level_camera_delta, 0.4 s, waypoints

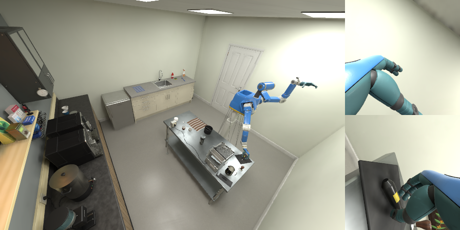R 1194 1532 951, -36 83 -43, 61 -14 -78, 34, tips 15 22 124, 22 71 126, 4 71 126. L 1814 543 1386, -49 14 -86, -80 32 50, 96, tips 15 12 123, 21 -106 124, 4 -106 125. Base. Camera 2400, 4 63 78, 100 -6 0

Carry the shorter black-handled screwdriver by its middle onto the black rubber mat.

R505446508499499500531t500485500i499516500m500516500 L499500500500500500500 B501500500
